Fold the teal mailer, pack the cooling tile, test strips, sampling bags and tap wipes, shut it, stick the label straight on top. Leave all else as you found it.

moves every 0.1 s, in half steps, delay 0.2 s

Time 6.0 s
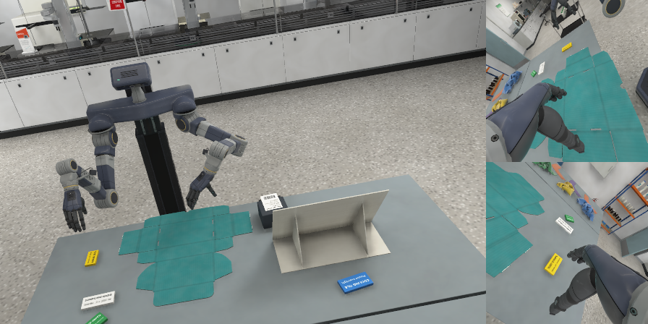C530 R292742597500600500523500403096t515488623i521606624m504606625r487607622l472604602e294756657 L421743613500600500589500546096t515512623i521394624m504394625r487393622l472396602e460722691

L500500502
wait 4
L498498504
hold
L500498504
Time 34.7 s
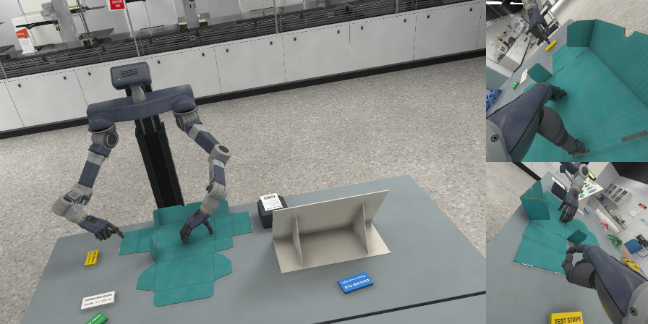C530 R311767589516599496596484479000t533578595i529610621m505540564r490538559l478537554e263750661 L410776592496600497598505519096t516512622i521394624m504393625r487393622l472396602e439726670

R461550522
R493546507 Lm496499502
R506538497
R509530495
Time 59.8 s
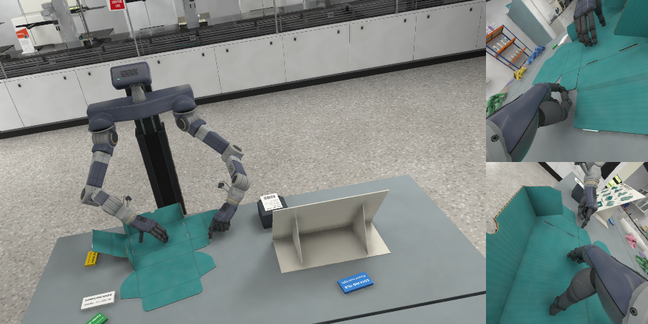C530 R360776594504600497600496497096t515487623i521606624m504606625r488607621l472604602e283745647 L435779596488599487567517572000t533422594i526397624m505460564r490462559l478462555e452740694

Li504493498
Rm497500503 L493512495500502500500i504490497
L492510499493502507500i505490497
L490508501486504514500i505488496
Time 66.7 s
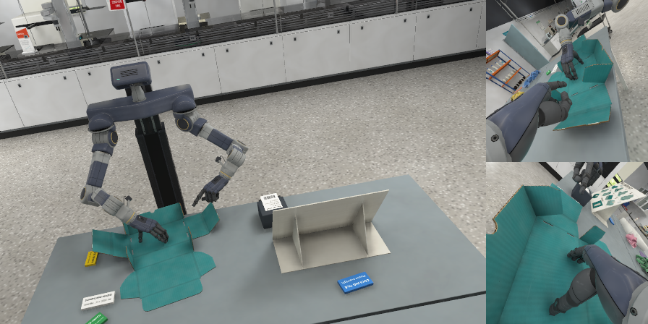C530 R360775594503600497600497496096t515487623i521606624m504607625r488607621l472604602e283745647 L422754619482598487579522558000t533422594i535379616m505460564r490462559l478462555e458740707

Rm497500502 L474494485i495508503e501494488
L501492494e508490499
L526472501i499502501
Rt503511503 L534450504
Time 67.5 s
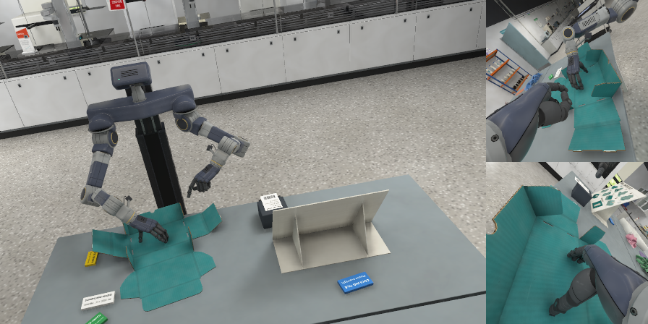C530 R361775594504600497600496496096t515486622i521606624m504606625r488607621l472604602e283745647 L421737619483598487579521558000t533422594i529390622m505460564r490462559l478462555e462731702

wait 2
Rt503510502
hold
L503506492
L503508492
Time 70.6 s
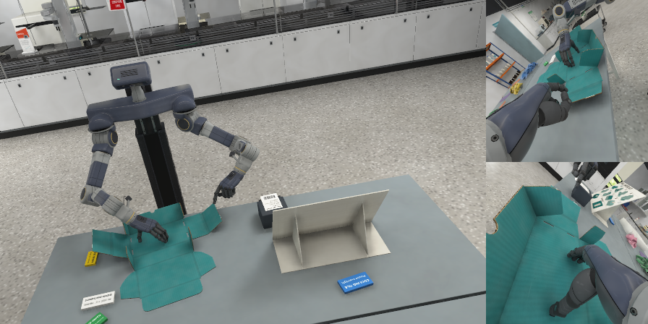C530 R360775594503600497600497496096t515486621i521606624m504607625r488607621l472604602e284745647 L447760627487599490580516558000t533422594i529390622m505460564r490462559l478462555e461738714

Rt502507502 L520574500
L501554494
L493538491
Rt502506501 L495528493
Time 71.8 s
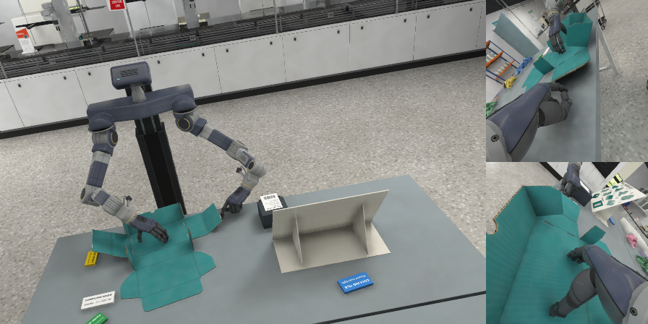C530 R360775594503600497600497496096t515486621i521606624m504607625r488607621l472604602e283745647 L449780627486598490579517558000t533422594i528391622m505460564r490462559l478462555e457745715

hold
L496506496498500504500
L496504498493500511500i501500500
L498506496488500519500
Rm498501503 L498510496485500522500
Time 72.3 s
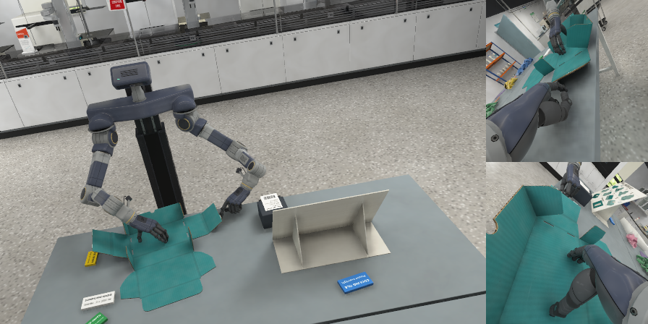C530 R360775594503600497600497497096t515486621i521606624m504607625r488607621l472604602e283745647 L448780627482597486579522558000t533422594i529390621m505460564r490462559l478462555e455747716

L497504494488500517500
L497496492493502509500
L495488491
L495482491e508494503
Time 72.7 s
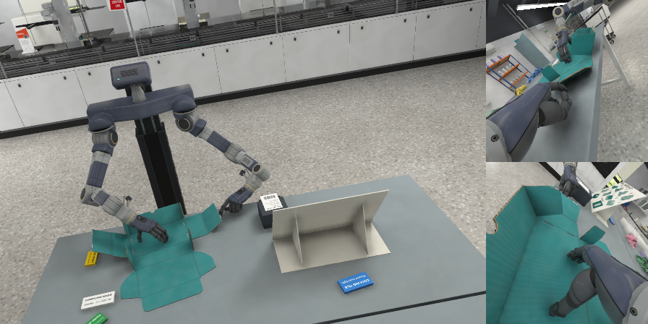C530 R360775594504600497600496496096t515486621i521606624m504607626r488607621l472604602e283745647 L447780627470593478575537554000t533422594i529390621m505460564r490462559l478462555e453750717

L491476491e507492505
L485474490e504494500
L474472485i499500501e502498498
L462468479502500500500i499500501e503498494
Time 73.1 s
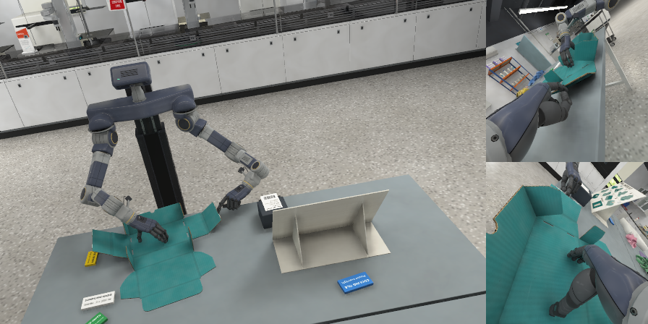C530 R360775594504600497600496496096t515486621i521606624m504607626r488607621l472604602e283745647 L445774626470593478575538554000t533422594i529391621m505460564r490462559l478462555e454748717

L443448471507500493500e510484483
Rm497500501 L426430463514500484500i500499499
L420434464514500482500
L419448466512500485500
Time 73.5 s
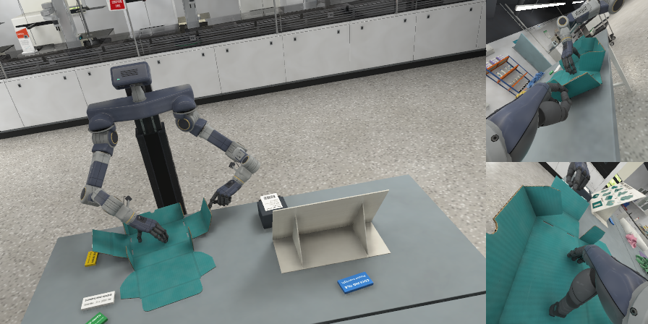C530 R360775594504600497600496496096t515486621i521606624m504607626r488607621l472604602e283745647 L433761622476595483577530556000t533422594i528393623m505460564r490462559l478462555e457744713

L427464469507498493500i501496499
L439478473i501496499e502484470
L464490482i501496499
Rm497500503 L493496491
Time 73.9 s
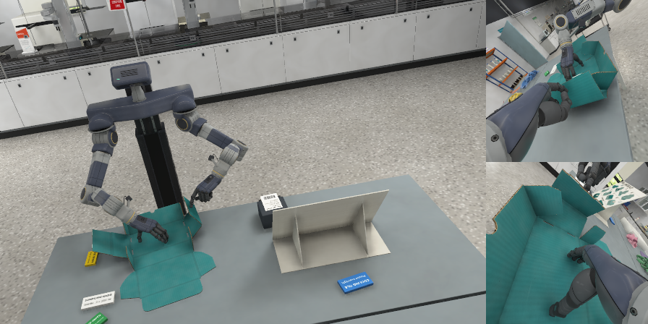C530 R360776594503600497600497496096t515486621i521606624m504607624r488607621l472604602e284745647 L417752617483598488579521558000t533422594i528391622m505460564r490462559l478462555e458738704

Rt503506501 L518480500
L534456504i501498499
L532442504i501498499
L522442501
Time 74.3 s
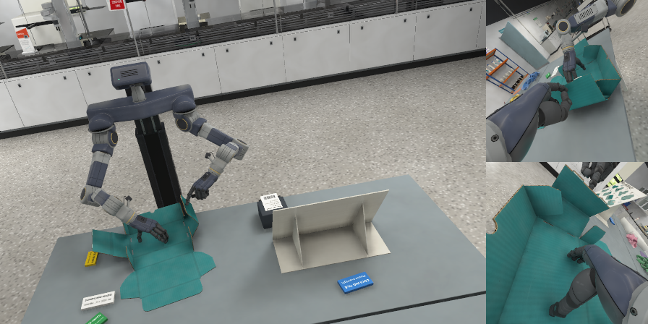C530 R360775594503600497600497497096t515486621i521606624m504607625r488607621l472604602e283745647 L419746618483598487579522558000t533422594i529389621m505460564r490462559l478462555e460735703

L511466495i499502500
Rm496499503 L503492492
Li499502501
hold
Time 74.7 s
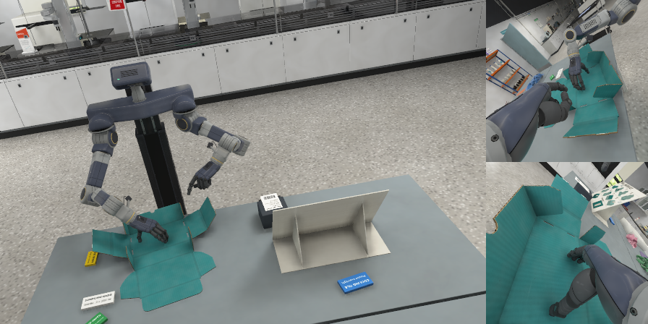C530 R360775594503600497600497497096t515486621i521606624m504607625r488607621l472604602e283745647 L421737618483598487579522558000t533422594i529390621m505460564r490462559l478462555e462731702

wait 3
Rm496498502
L505508495
Rt504506502 L528526503502500498500e504504519
Rm497498502 L555550513502500496500e504514533
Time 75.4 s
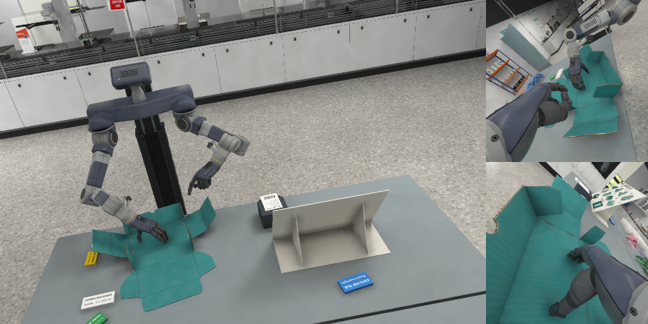C530 R360775594503600497600497497096t515486621i521606624m504607625r488607621l472604602e283745647 L422737618483598487579521558000t533422594i529390622m505460564r490462559l478462555e462731702

L567560516502500496500e502520534
L567562516504500496500e500518532
Rt504508502 L565560516504500496500e499514528
Rm497500503 L563558515504500496500e499514524
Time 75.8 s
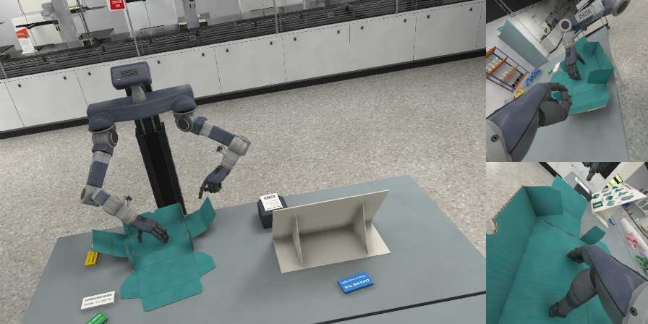C530 R361775594504600497600496497096t515485621i521606624m504606625r488607621l472604602e284745647 L435749623485598489579518558000t533422594i529390622m505460564r490462559l478462555e462735709

L539538507e500508514
L512514497
L501504494
Rt503506501
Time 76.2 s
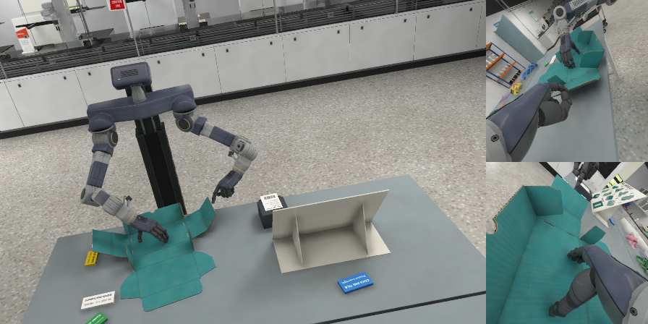C530 R361775594503600497600496497096t515486622i521606624m504606625r488607621l472604602e283745647 L444756626487599490580516558000t533422594i529390622m505460564r490462559l478462555e462736713

hold
hold
hold
L501502492
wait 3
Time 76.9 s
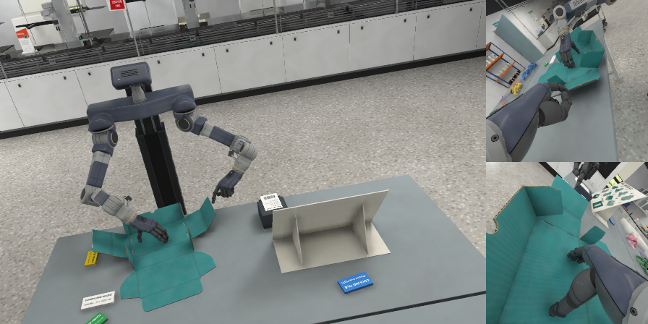C530 R360775594503600497600496497096t515486621i521606624m504607625r488607621l472604602e283745647 L444756626487599491580516558000t533422594i529390622m505460564r490462559l478462555e462736713

L524536503
L547568510
L547582510
L538584506
Rm498499502 L516570500e489516509
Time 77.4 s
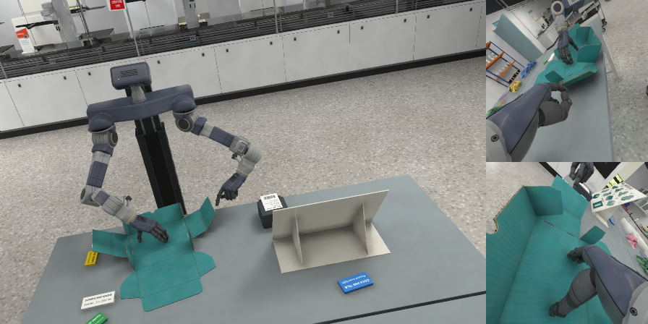C530 R360775594503600497600496497096t515486621i521606624m504607625r488607621l472604602e283745647 L450765628487599491579516558000t533422594i529390622m505460564r490462559l478462555e460740715

L499550494
L495536491
L495526491
L489514491
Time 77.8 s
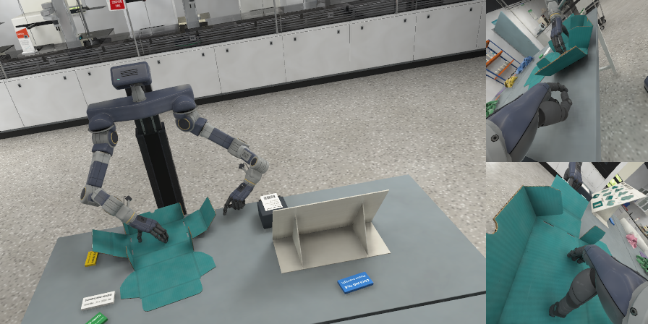C530 R360775594503600497600497497096t515486621i521606624m504607625r488607621l472604602e284745647 L453778629486599491579516558000t533422594i529390622m505460564r490462559l478462555e458743716

Rm497499503 L483508488
L479508487
L479508487
hold
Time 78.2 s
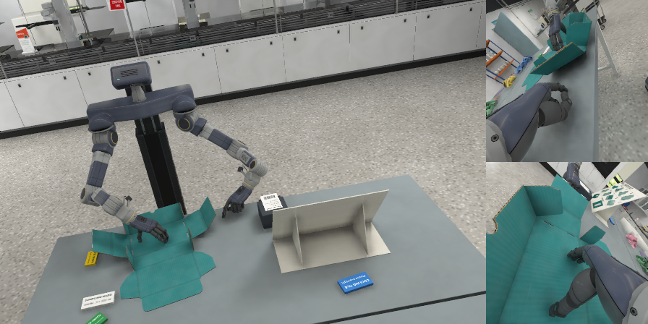C530 R360775594503600497600497497096t515486621i521606624m504607625r488607621l472604602e283745647 L450780628486599490579517558000t533422594i528390622m505460564r490462559l478462555e457745716

Li501500499
L499508494
hold
Li501501500
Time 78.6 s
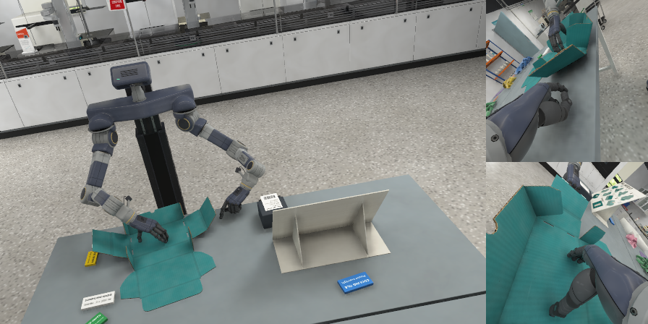C530 R360775594503600497600496497096t515486621i521606624m504607625r488607621l472604602e283745647 L448780627486599490579517558000t533422594i528391621m505460564r490462559l478462555e457745716

L498504496498500502500i501501501
L498502498493500507500
L498504498490500515500i501501501
L498508496485500522500i500499500
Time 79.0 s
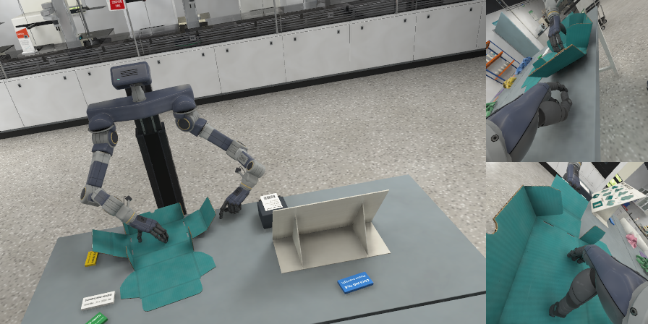C530 R360775594503600497600496497096t515486621i521606624m504607625r488607621l472604602e283745647 L448780628485598488579519558000t533422594i529391621m505460564r490462559l478462555e456746717

L499506494486500520500
L497500494492500513500
L495492491497500506500
L493486491
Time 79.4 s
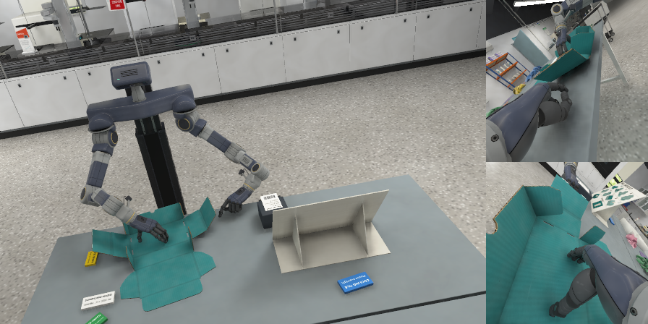C530 R360775594503600497600496497096t515486621i521606624m504607625r488607621l472604602e283745647 L447780627471593478575536555000t533422594i529390621m505460564r490462559l478462555e453750718

L491478491e508492503
L489474491e510492503
L479472487e504496498
L468470482e501498494
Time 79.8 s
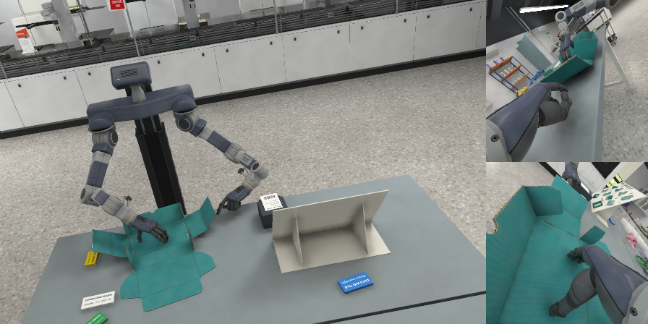C530 R360775594503600497600496497096t515486621i521606624m504607625r488607621l472604602e283745647 L445775627470593478575538555000t533422594i529390621m505460564r490462559l478462555e454749718

L451456474505500495500e508490487
L432436466512500487500e520472470
L420432462514500484500e523460456
L420440464512500483500e518458452
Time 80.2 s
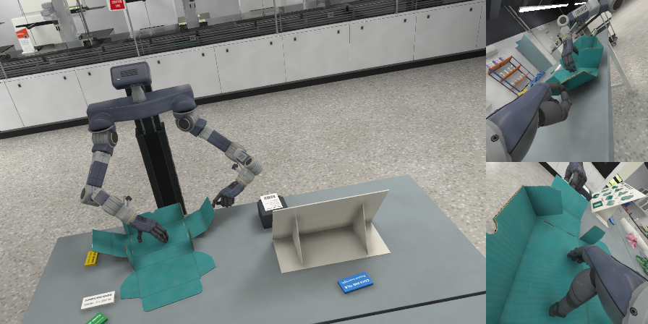C530 R360775594503600497600496497096t515486621i521606624m504607625r488607621l472604602e283745647 L436765623473594480576534556000t533422594i529390621m505460564r490462559l478462555e456746714

Rm497499502 L425456469509500489500e509466455
L433472472e500480462
L454488478i500498499
L481498488
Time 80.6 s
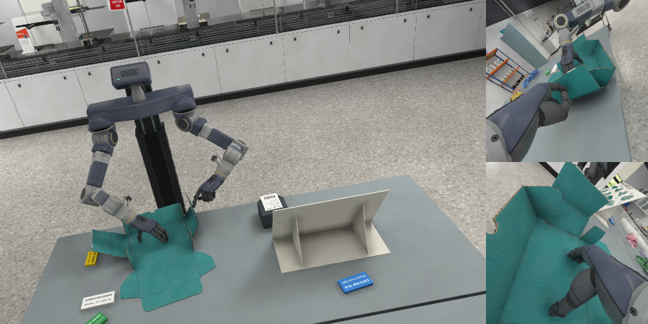C530 R360775594503600497600497497096t515486621i521606624m504607625r488607621l472604602e284745647 L419753618483598488579521558000t533422594i529392622m505460564r490462559l478462555e458738704

L509488495i500497499
L528464503
L534446506
L526438501
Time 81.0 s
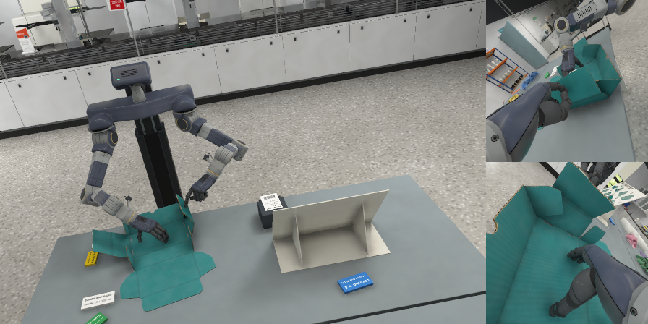C530 R360775594503600497600497497096t515486621i521606624m504607625r488607621l472604602e284745647 L416749617483598487579521558000t533422594i528390621m505460564r490462559l478462555e459736703

L514454498
L505482495i500501500e508482497
hold
hold
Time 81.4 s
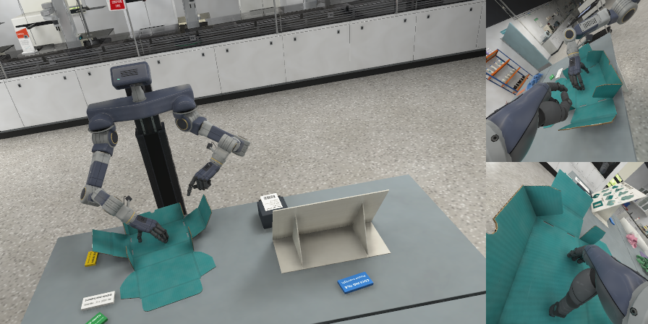C530 R360775594503600497600497497096t515486621i521606624m504607625r488607621l472604602e284745647 L421737619483598487579522558000t533422594i529389621m505460564r490462559l478462555e462730702

hold
Rm497498502
Rm497498503
L503506492
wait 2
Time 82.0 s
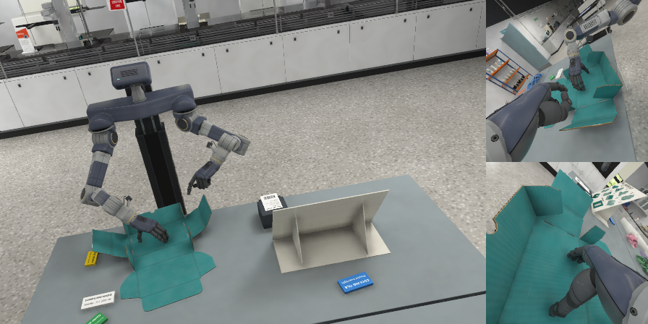C530 R360775594503600497600497497096t515486621i521606624m504607625r488607621l472604602e284745647 L421737618483598487579521558000t533422594i528390621m505460564r490462559l478462555e462730702

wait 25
Rm497497503
hold
hold
Lt499506508i499501501m500501504r500501500
Lt496530526i497502502m500500523r500504513l501502503
Lt491558531i494503502m499474552r499492544l501503526
Lt487569522i494504502m499441554r497458560l498480549
Lt487553507m499443534r498430545l493440545
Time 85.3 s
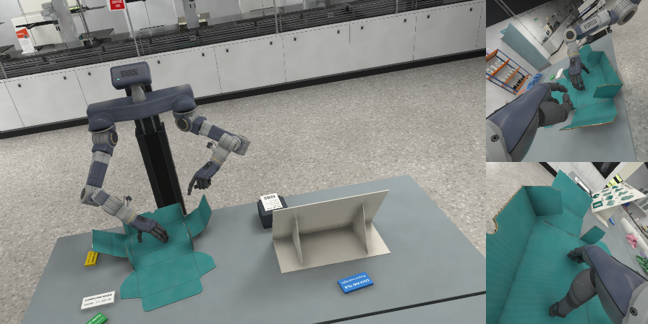C530 R360775594503600497600497497096t515486621i521606624m504607625r488607621l472604602e284745647 L421737618483598487579521558000t531439612i526391622m505462580r490466567l479464557e462730702

Lt490536497m500464509r498440518l493433520
Lt495520496m500482500l498459499
Lr500490498l500486495
Ll500493496
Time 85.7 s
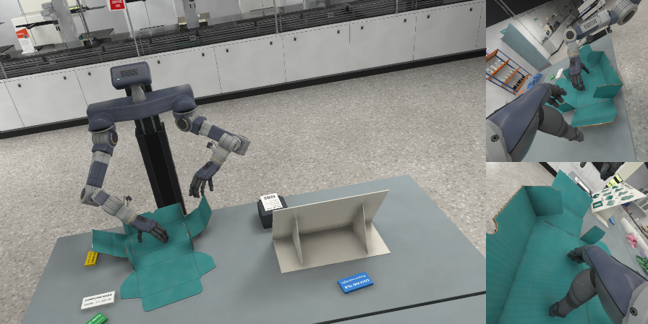C530 R360775594503600497600497497096t515486621i521606624m504607625r488607621l472604602e284745647 L421737618483598487579521558092t516505625i521394624m504402626r487399623l472406607e462730702

L496512485500502498500t499489501i500513501m500510499r500507499l500504502
L488526468498506496500t499484501i500517501r500512500l500510505
L481534455499510494500t500484501i500515501m500511500r500512500l500511504
L480536451499510492500t500488500i500513500m500512500r500512500l500510502
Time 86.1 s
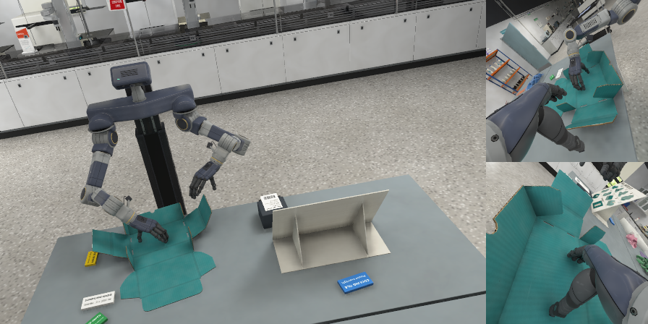C530 R360775594503600497600497497096t515486621i521606624m504607625r488607621l472604602e284745647 L420738617484598487580521557089t515505624i521403625m504401625r488399622l473402606e461730700

L482536452497508492500t500487500i500513500m500512500r500512500l500512501
L481536453497508494500t500486500i500512500m500512500r500512500l500513500
L481536453497510494500t500488500i500512500m500512500r500512500l500512500
L481536453497510494500t500491500i500510500m500512500r500512500l500506500
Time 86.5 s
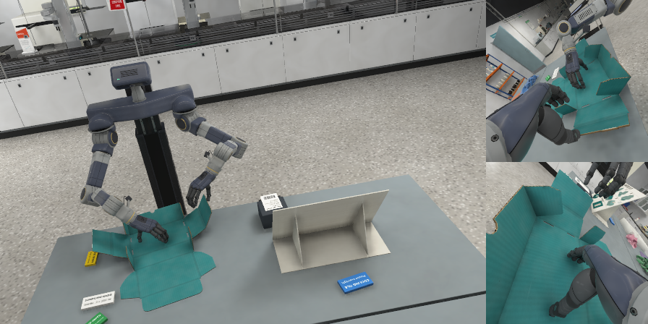C530 R360775594503600497600497497096t515486621i521606624m504607625r488607621l472604602e284745647 L416745608488598486585517551054t515488624i521421625m504416625r488415622l473418609e457730692

L481536453497508492500t500492500i500505500m500512500r500512500l500505500
L481536453497508492500t500498500i500503500m500505500r500505500l500504500
L479534453497508494500t500497500m500504500r500504500e480488465
L481534455497508494500t501493498i500505499m500502499
